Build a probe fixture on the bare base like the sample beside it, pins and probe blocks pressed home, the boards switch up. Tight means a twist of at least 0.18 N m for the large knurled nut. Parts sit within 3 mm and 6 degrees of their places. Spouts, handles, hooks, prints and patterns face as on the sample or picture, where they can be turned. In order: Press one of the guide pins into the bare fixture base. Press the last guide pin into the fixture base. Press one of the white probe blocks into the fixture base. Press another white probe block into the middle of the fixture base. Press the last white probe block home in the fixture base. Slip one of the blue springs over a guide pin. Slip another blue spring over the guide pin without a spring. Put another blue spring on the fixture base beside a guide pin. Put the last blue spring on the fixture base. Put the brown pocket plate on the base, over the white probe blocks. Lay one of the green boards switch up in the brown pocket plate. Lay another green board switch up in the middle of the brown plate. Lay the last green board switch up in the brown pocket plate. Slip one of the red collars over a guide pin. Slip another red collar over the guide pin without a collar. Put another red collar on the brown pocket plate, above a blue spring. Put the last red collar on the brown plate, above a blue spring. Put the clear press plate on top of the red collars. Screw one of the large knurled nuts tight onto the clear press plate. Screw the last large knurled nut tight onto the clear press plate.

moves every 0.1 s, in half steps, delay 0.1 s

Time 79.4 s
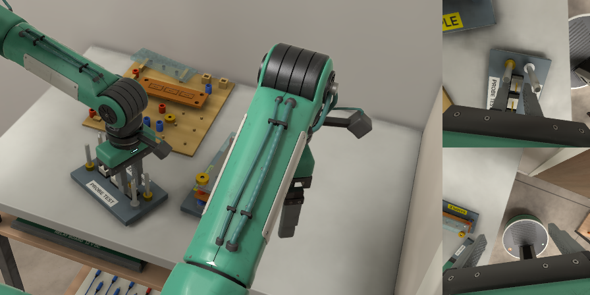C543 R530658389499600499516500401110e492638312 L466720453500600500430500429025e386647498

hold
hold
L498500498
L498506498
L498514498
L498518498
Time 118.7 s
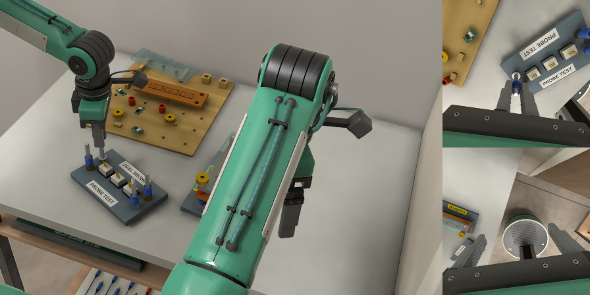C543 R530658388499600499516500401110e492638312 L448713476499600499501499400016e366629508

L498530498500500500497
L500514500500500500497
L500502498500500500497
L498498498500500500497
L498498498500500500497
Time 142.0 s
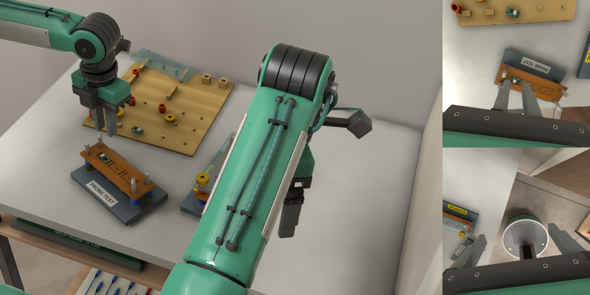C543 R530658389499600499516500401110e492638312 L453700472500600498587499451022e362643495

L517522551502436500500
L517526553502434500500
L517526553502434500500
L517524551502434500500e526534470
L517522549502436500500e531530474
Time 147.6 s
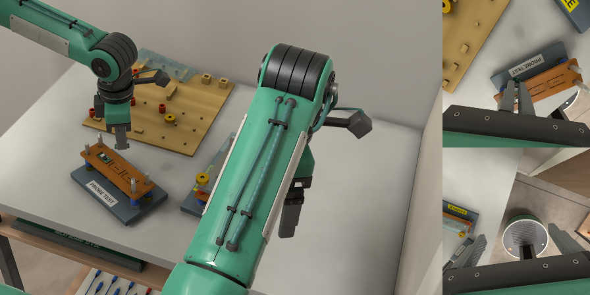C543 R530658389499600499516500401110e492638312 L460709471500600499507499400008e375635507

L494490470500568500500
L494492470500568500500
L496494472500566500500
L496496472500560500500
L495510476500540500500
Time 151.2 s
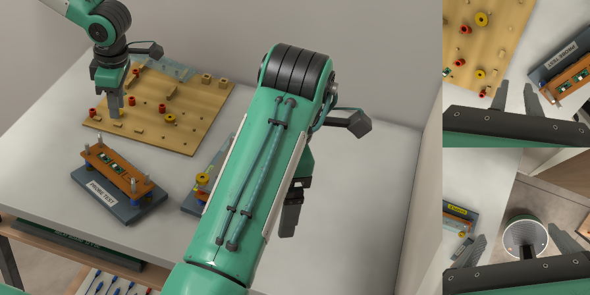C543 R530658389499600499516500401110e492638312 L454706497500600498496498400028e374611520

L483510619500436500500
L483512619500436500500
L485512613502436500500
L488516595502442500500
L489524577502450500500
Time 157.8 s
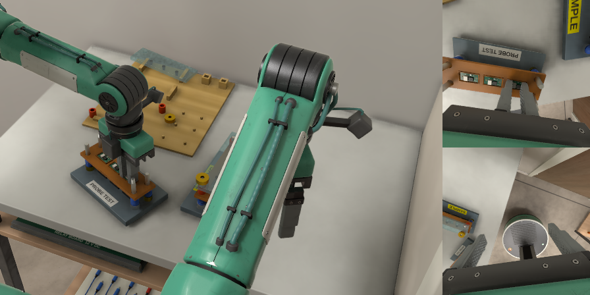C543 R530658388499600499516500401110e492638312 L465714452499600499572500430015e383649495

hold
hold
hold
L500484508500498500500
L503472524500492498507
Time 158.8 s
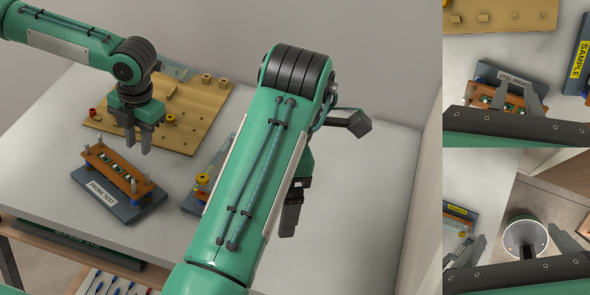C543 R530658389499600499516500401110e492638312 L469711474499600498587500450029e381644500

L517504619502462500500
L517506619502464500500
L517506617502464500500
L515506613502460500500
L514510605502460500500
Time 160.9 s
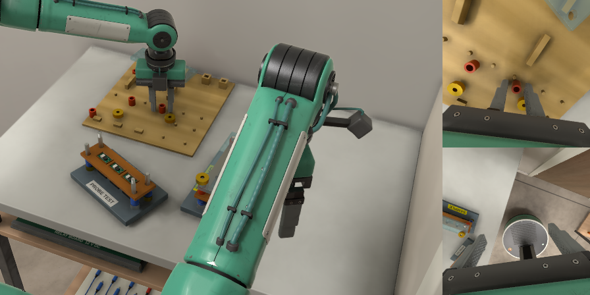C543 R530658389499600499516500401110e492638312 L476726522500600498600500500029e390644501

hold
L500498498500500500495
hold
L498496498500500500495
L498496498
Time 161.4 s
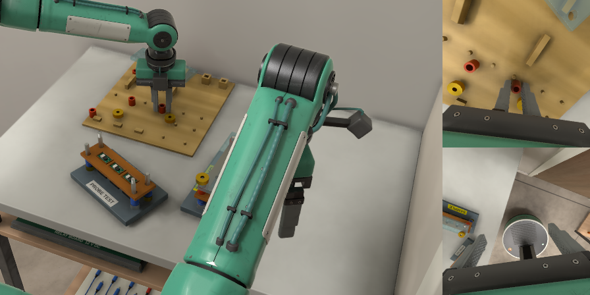C543 R530658389499600499516500401110e492638312 L477726522500600498600500501019e390644501

L498498498502500500495
hold
hold
hold
L498476498
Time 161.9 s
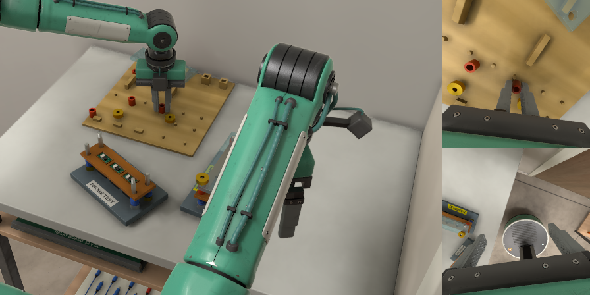C543 R530658388499600499516500401110e492638312 L476726522500600499600500501016e390644501

L499454490
L499448454
L497454414
L495460390
L495464382
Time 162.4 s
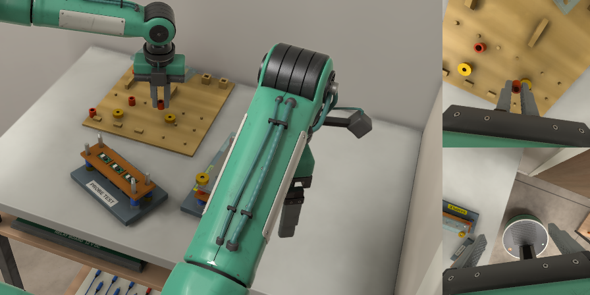C543 R530658389499600499516499401110e492638312 L476717513500600499600500501016e386643502

L497466380
L497466382
L497466382e509524477
L497466382e515526475
L499466382e520532467
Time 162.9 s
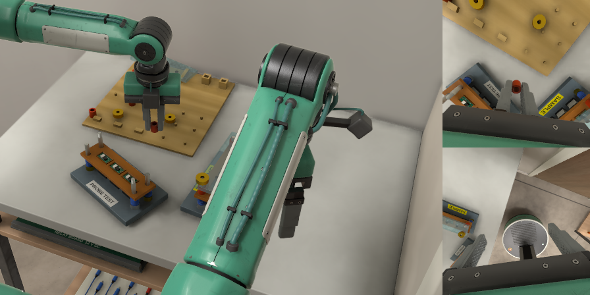C543 R530658388499600499516500401110e492638312 L475708482500600499600500501016e383648497

L497468384e524536461
L497472390e526534460
L498480404
L498502440
L499522476
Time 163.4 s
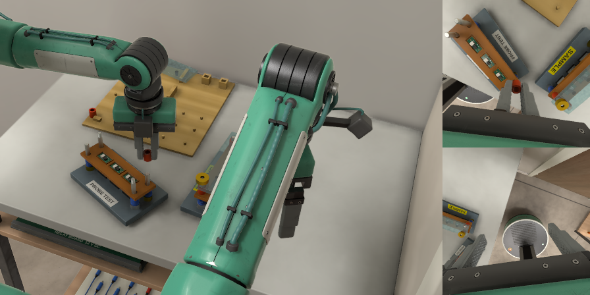C543 R530658388499600499516500401110e492638312 L475700452500600500600500501016e389656487

L498520494
hold
hold
hold
L498504498
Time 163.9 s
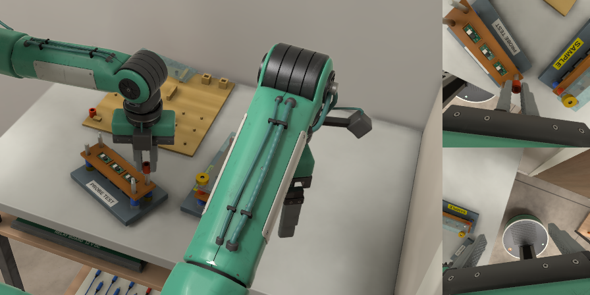C543 R530658389499600499516500401110e492638312 L475704449499600499600501501016e389658484

L496510498
L496514498
L498514498
L500522498
L498534498
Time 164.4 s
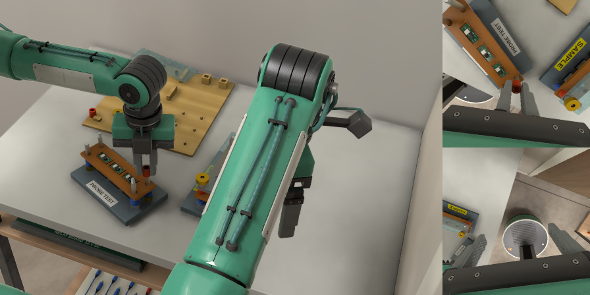C543 R529658388499600499516500401110e492638312 L475706449500600499600500501016e388658484

L496540498
L498522498
L498508498
hold
hold
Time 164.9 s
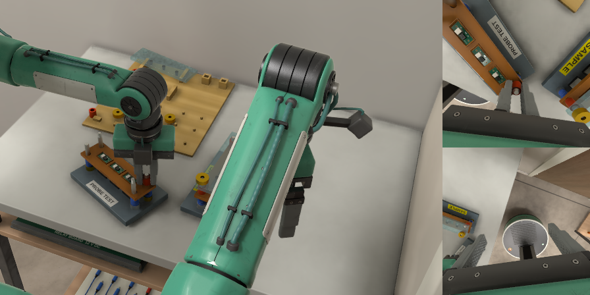C543 R530658389499600499516499401110e492638312 L475713449499600499600501501016e387659483

hold
L500496498500500500510
L498498498500500500507
L498498498
hold
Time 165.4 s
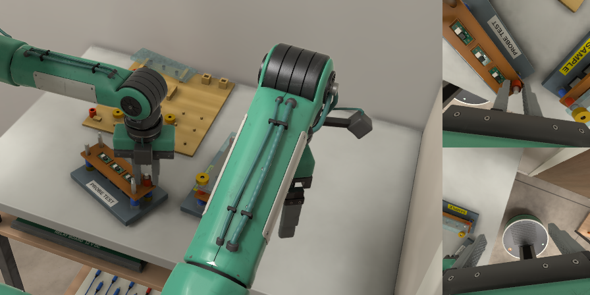C543 R530658389499600499516500401110e492638312 L475713449499600499600501501023e387659483

hold
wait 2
L498476498
L496456504500500500506
L488462541
L481482581e473462552
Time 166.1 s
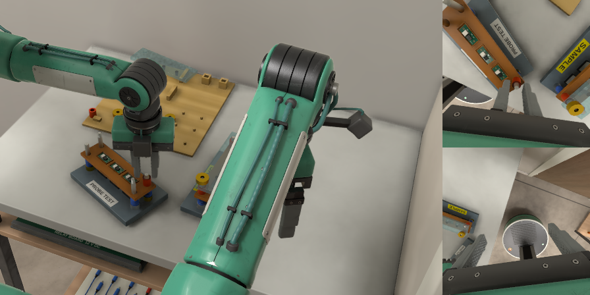C543 R530658388499600499516500401110e492638312 L474707451500600499600500500029e388659484

L474498608e462450560
L471508618
L471512618
L471512618
L471512618
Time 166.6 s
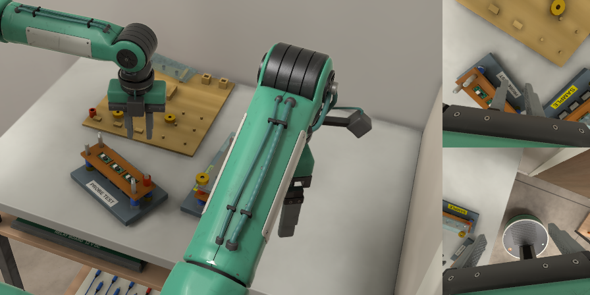C543 R529658389499600499516499401110e492638312 L468709481499600498600501501029e378646497

L471512618
L471512618
L471512618
L473514614
L476516604e501476518
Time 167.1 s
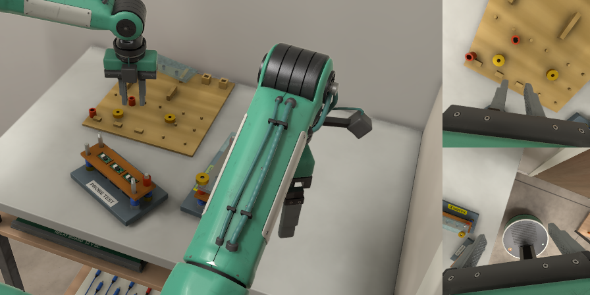C543 R530658389499600499516500401110e492638312 L461713513499600498600501501029e371635505

L480518575502500498500
L487520545
L493512518
L498502504
L498498498
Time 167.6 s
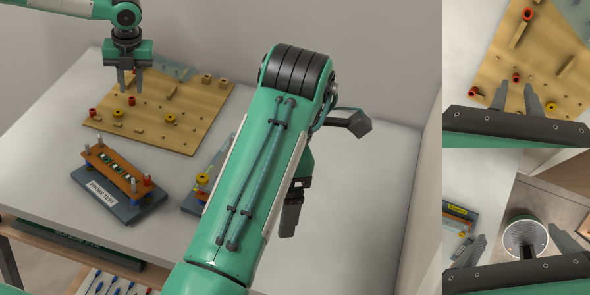C543 R530658388499600499516500401110e492638312 L458718528500600499600500501029e371632508

hold
L498500496
L498518498
L498536498
L500538498
L500530498
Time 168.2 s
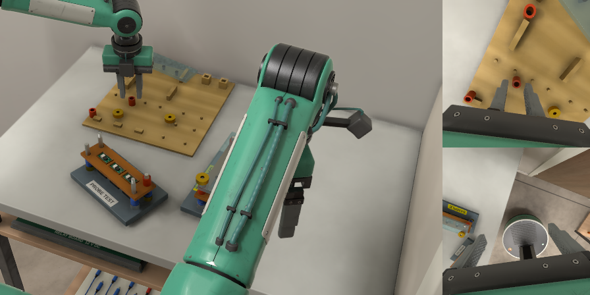C543 R530658389499600499516500401110e492638312 L457723528500600499600500501029e372635506

L498516498
L498502498500500500500
hold
L498496498500500500495
hold
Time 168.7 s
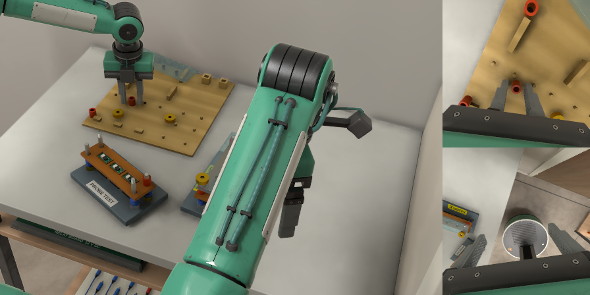C543 R530658389499600499516500401110e492638312 L458726528500600499600500501026e374637505

L498498498500500500495
hold
L498498498500500500495
hold
L500496498500500500495
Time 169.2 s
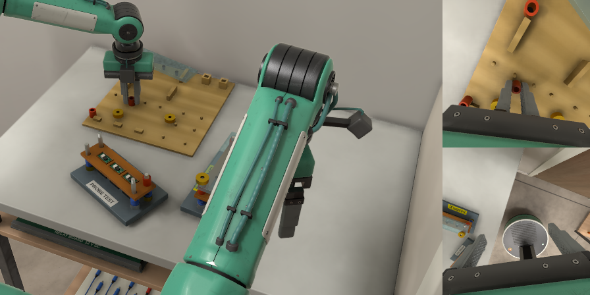C543 R530658389499600499516500401110e492638312 L457726528500600498600500501016e374637505

hold
hold
hold
L498474494
L495452486
L485442451
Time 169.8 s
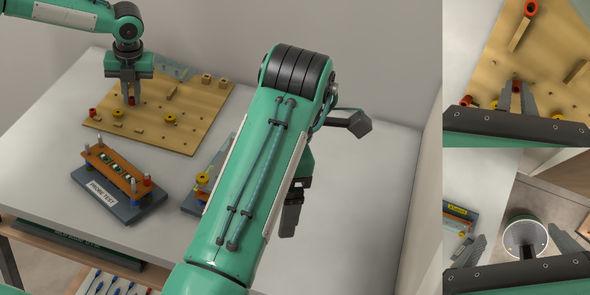C543 R530658389499600499516500401110e492638312 L458725528500600498600500501016e373636505

L475444411
L469446388
L469448382500500500500
L469452380e465490492
L469452380
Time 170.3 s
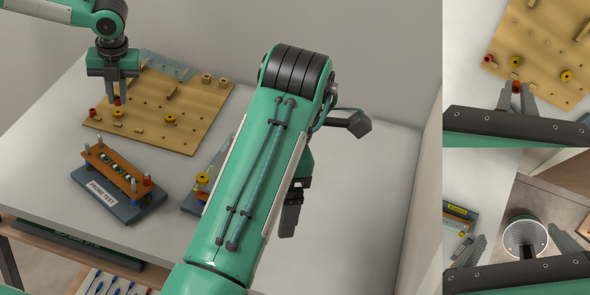C543 R529658388499600499516500401110e492638312 L452711510500600499600500501016e362630506

L469452382
L469456384
L472472394
L477492413
L487518449
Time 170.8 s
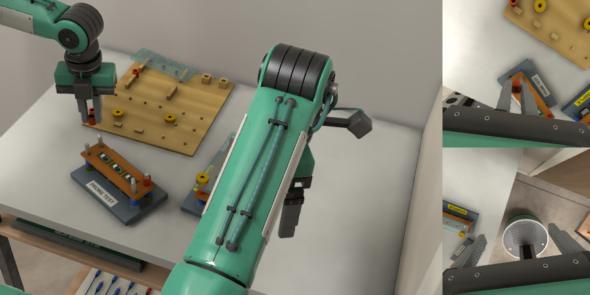C543 R530658388499600499516500401110e492638312 L443699476500600499600500501016e355631501

L495532482
L498524496
hold
L498500498
L498498498
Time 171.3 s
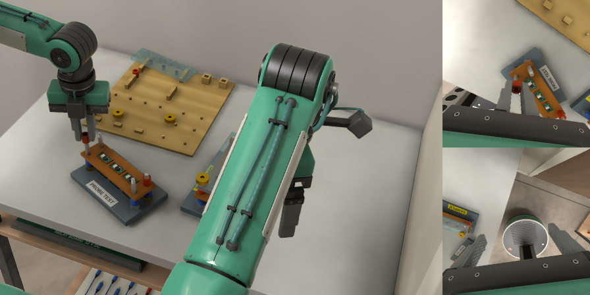C543 R530658389499600499516499401110e492638312 L442704470500600499600500501016e354635498

hold
L498504498
L498512498
L498514498
L498514498e506502502
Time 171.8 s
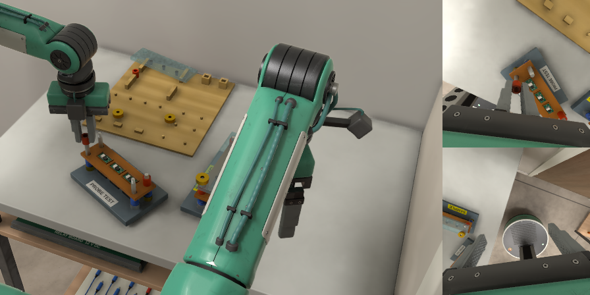C543 R530658388499600499516500401110e492638312 L442705470500600499600500501016e354636497

L498522498
L500528498
L500526498
L500516498
L498506498
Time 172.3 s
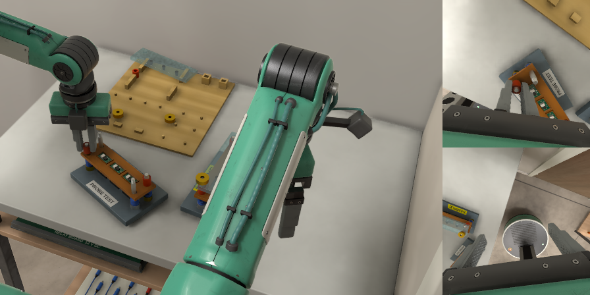C543 R530658389499600499516500401110e492638312 L442712470500600499600500501016e354638496

L498500498
hold
hold
L498498498500500500510
L498498498500500500507
hold
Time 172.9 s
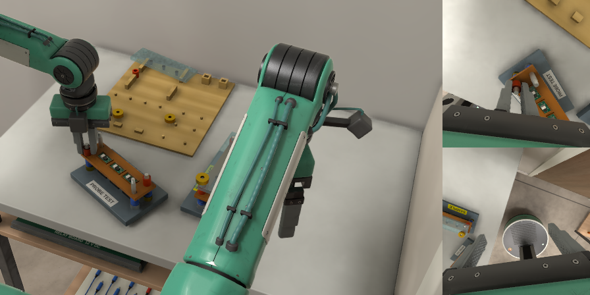C543 R530658389499600499516500401110e492638312 L442713470500600499600500501016e354638496

hold
hold
hold
L500476498
L500452502500500500506
L501436522
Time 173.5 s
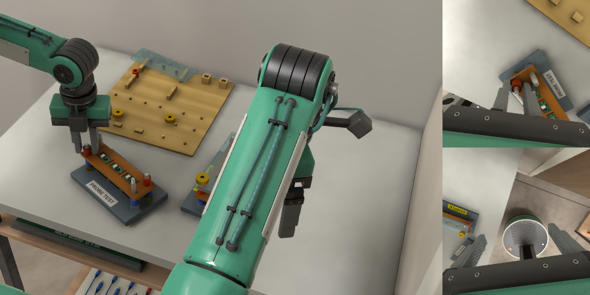C543 R530658389499600499516500401110e492638312 L442711470500600499600500501023e354637496

L505434548
L513462579
L518498607
L519518619
L517520621e522478525
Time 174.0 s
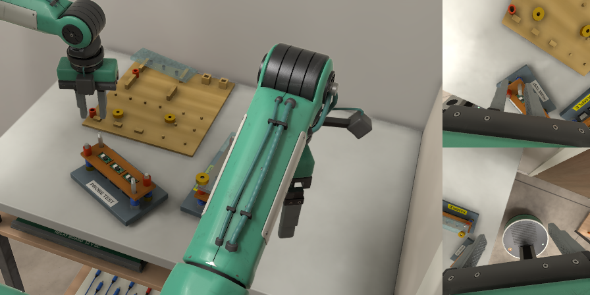C543 R529658388499600499516500401110e492638312 L445701486500600498600500501029e355628504

L517522619e528482524
L517520617
L519520619
L519520621
L517522617
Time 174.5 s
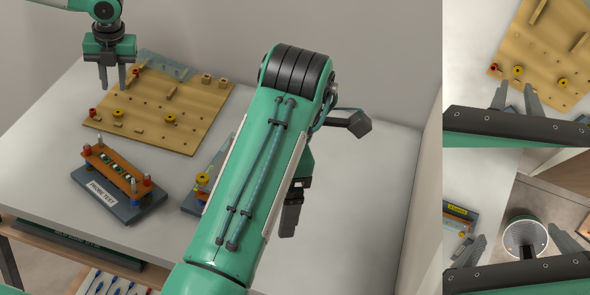C543 R530658388499600499516500401110e492638312 L450707516499600498600501501029e362624509

L517522617
L517522615
L514524605
L511526576
L505524544
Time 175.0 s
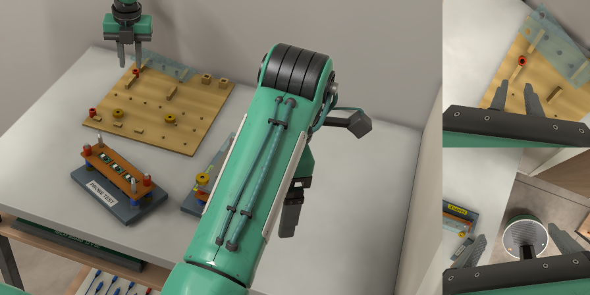C543 R530658389499600499516500401110e492638312 L456714551500600498600500501029e377628512

L501514516
hold
hold
hold
L498518498
